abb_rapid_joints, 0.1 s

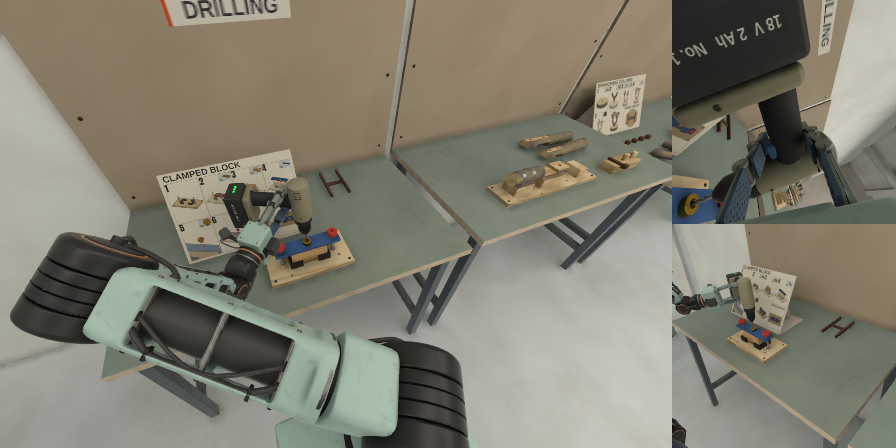R joints -58 67 -31 111 88 -69 91, 598 24 264, 74 -66 14, -16 4 99, 53. Torso joints 420. Base. Head -21 46. Camera -7 106 777, 65 -25 -72, -36 -93 0
MoveAbsJ [-57.6,67.3,-31.3,111.0,87.5,-69.3,90.8], vmax, fine, tool0;
g_MoveTo 53.5;
Set_torso [419.9];
Set_base [0.0,0.0,0.0];
Set_head [-21.3,45.9];

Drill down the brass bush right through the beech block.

MoveAbsJ [-57.1,67.5,-30.7,111.0,88.0,-68.1,91.3], vmax, fine, tool0;
g_MoveTo 25.0;
Set_base [0.1,0.0,0.0];
